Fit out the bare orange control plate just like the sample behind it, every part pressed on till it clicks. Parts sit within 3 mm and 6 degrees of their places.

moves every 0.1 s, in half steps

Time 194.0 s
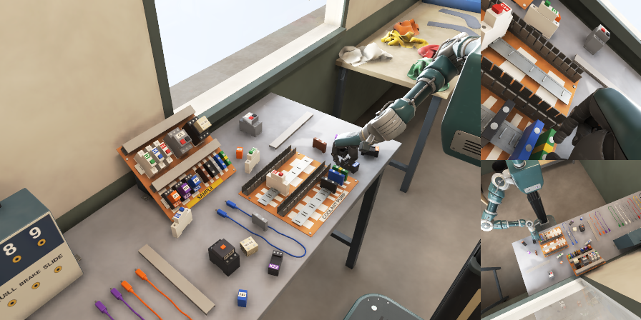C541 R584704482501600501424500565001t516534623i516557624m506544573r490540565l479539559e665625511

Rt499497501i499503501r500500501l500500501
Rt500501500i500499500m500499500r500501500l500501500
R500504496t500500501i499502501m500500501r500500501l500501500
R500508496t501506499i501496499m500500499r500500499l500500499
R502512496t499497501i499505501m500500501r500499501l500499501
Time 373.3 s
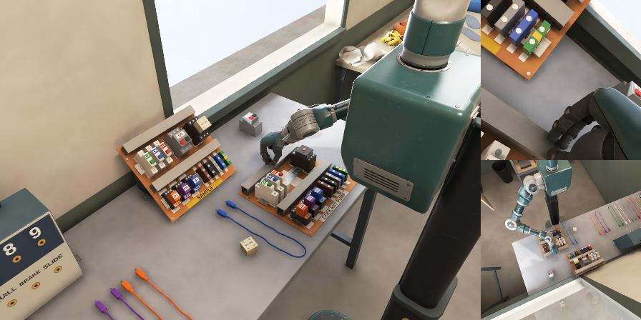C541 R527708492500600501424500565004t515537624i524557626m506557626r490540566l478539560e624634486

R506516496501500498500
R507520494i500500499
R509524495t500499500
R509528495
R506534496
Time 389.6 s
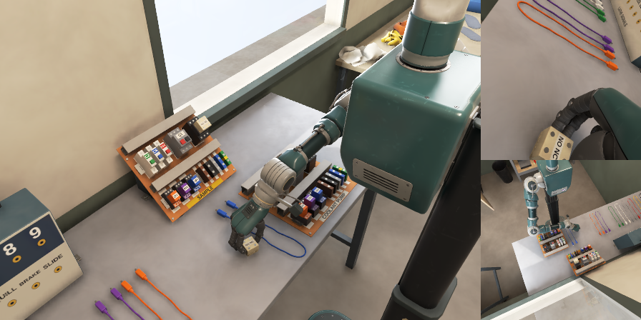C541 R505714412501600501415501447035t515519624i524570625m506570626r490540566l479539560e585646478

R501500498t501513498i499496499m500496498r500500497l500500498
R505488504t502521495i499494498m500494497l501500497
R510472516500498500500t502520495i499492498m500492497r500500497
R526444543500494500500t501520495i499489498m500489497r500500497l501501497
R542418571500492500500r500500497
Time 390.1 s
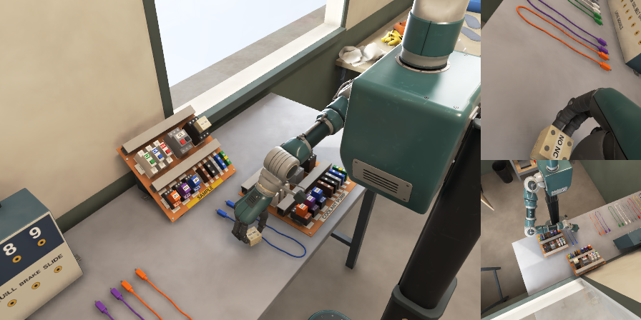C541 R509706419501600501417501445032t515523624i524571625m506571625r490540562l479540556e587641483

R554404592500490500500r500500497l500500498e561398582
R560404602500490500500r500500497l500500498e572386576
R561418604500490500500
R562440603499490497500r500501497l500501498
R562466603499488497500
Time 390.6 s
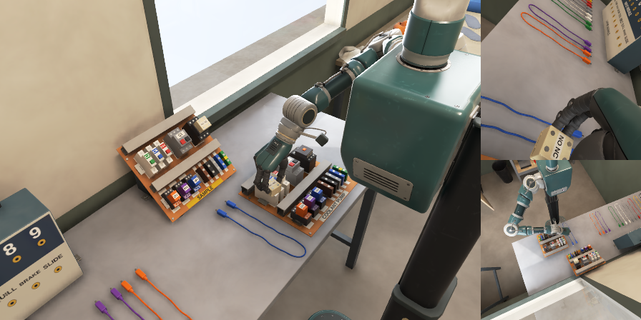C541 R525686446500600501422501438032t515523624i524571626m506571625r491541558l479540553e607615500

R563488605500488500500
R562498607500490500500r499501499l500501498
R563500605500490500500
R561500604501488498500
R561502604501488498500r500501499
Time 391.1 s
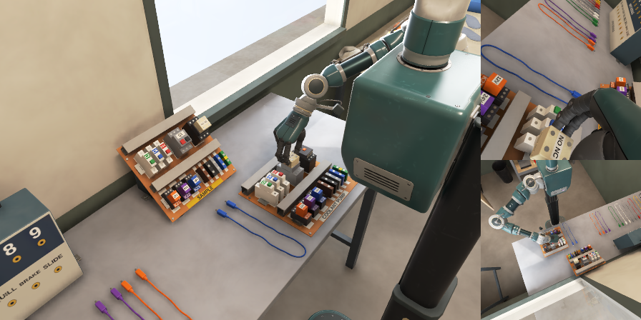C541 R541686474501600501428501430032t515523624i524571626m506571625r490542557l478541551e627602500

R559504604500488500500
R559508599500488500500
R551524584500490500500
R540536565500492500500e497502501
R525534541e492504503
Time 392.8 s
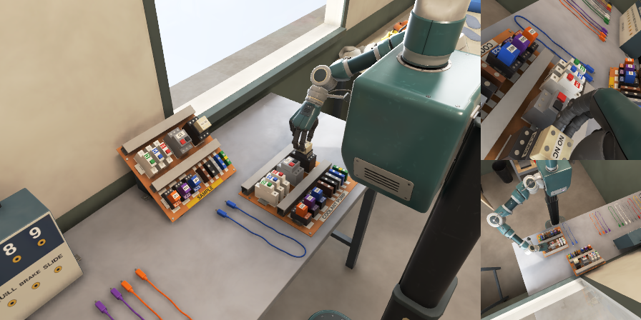C541 R555695498499600499435498424031t516524624i524570625m505570625r490543556l478542551e632603498

R502514496
R504518497
R504522497
R504526497
R505530498
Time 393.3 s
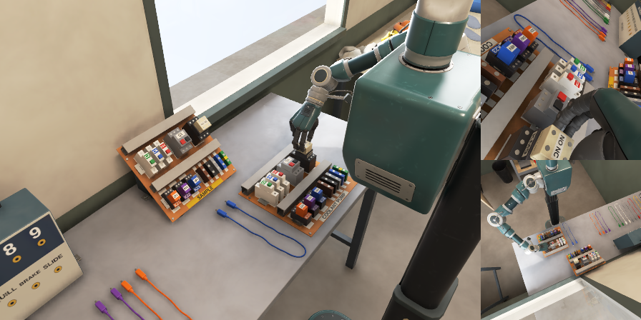C541 R555695498498600499435498424031t516524624i524570625m505570625r490543556l478542551e632603498

R506534496
R505536498
R505542498
R497502501500500500500
hold
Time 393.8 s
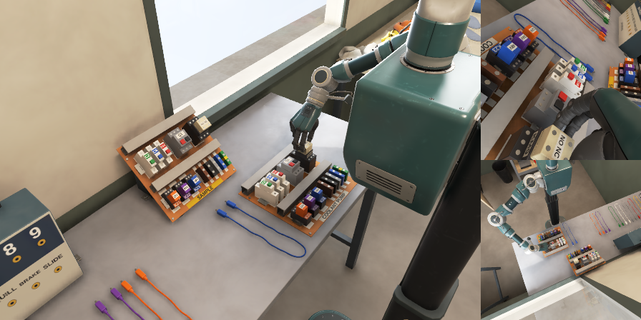C541 R555696498498600500435498424031t515523624i524570625m505569625r490543556l478542551e632603498

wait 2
R497504501
hold
Rt503539484i498480493m500481492
Rt501517496i499491498m500491497
R497502501t500499500i500501500m499500500
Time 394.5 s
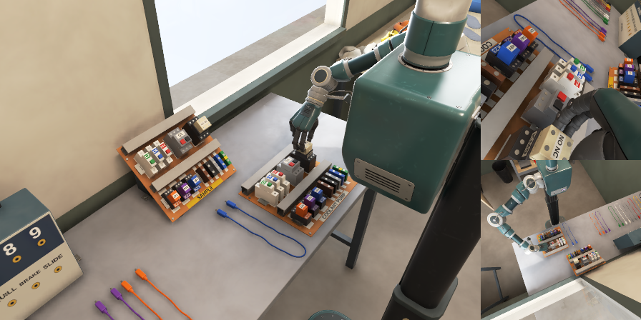C541 R555696498498600499435498424032t516523624i524570625m506570625r490543556l478542551e632603497

Rt500499500m499501500
R499500502t500499500i500502500m500502500
R500498500t499499500i500502500m500502500
R501496498t499496500i500504500m500504500
R502488496t499491500i499510500m500510500r500500503l500499501
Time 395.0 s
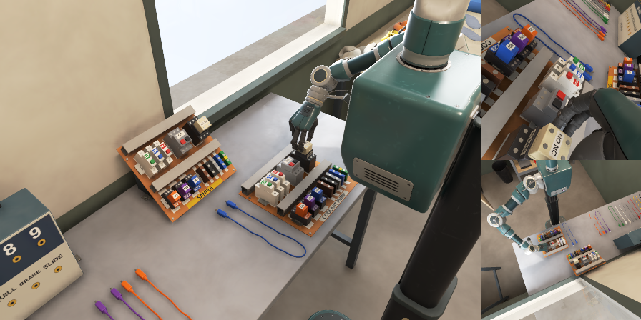C541 R555695499498600499435498424041t516519624i524575625m505574625r490543556l478542551e632603498

R502480496t499487500i499514500m501514500r500498506l501498505
R500456496t499485500i500516500m501516500r500498504l501499504
R499430497t500484500i500516500m501517500r500498505l501499506
R499414497t500483500i500516500m500517500r500499504
R500408496t500484498m500515499r500499504l500499504
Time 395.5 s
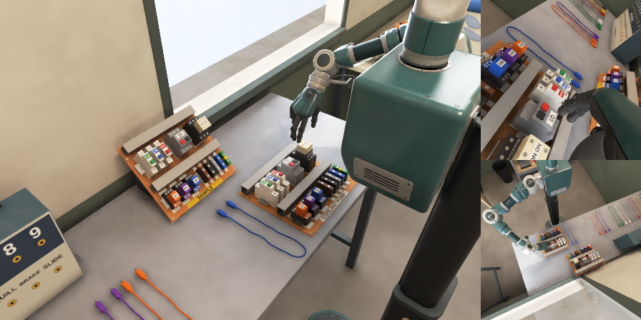C541 R555680499498600500435498424091t515494625i524601625m506600626r490541564l479539558e637598496

R500406496i500508498l500500502
R499406497t500496499m500504500r500500502
R499410497i500502499r500500501
R499414497i500501500
R501434498
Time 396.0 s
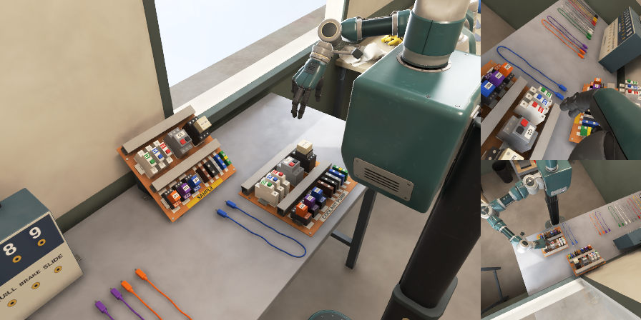C541 R554656499497600500435498424096t515488623i524606624m506607625r490540566l478539559e643592494

R500460496
R500482496
hold
hold
hold
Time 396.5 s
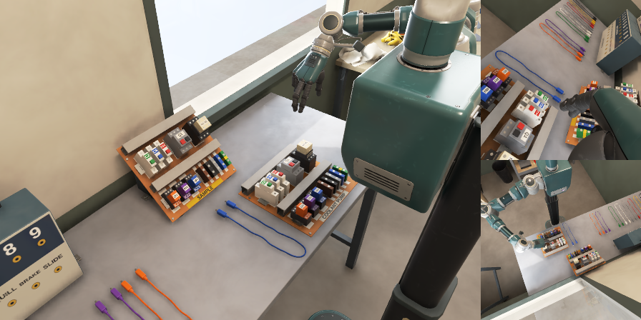C541 R554653499498600499435498424096t515488623i524606624m506607625r490540566l478539559e644591494

hold
hold
hold
hold
hold
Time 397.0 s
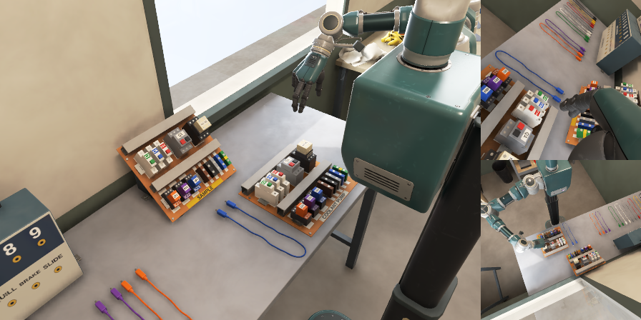C541 R554653499498600499435498424096t515488623i524606624m506607625r490540566l478539559e644591494

done
